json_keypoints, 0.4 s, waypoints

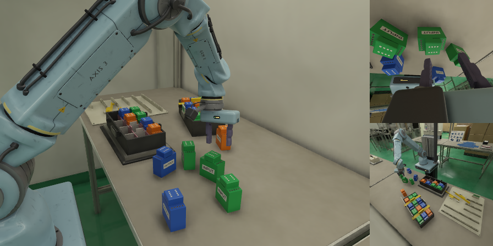R 561 88 116, -9 -18 -98, 55 -83 11, 48. Base. Camera 166 -471 441, 45 81 -38, 88 -48 1
{"arm": {"points": [571.2, 109.9, 233.7, 542.0, 116.1, 112.6, 579.5, 59.5, 119.9]}, "base": [0.0, 0.0, 0.000]}

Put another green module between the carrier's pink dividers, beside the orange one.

{"arm": {"points": [559.7, 100.6, 236.5, 546.2, 127.4, 115.4, 569.6, 63.3, 117.9]}, "base": [0.0, 0.4, 0.000]}
